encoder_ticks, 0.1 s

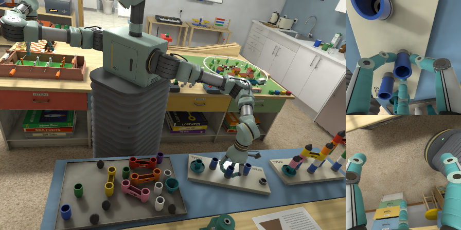R joints 96 24 74 115 36 123 -94, 165 -587 249, 0 0 -100, 0 100 0, 142, tips 0 -82 147, 71 41 147, -71 41 147. L joints 102 125 -111 103 -129 96 10, 110 656 55, 0 0 -100, 52 85 0, 29, tips 0 22 146, 22 -11 146, -18 -11 145. Torso joints 328. Base. Camera 906 669 777, -76 -33 -55, -50 85 17
3140,2326,2894,3360,2462,3452,975,142,0,-82,147,71,41,147,-71,41,147,3209,3466,781,3217,583,3144,2158,29,0,22,146,22,-11,146,-18,-11,145,328,0,0,2048

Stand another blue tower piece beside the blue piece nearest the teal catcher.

3141,2327,2894,3361,2463,3452,975,142,0,-82,147,71,41,147,-71,41,147,3207,3468,795,3221,581,3158,2152,37,0,27,146,25,-14,146,-23,-13,146,328,0,0,2048
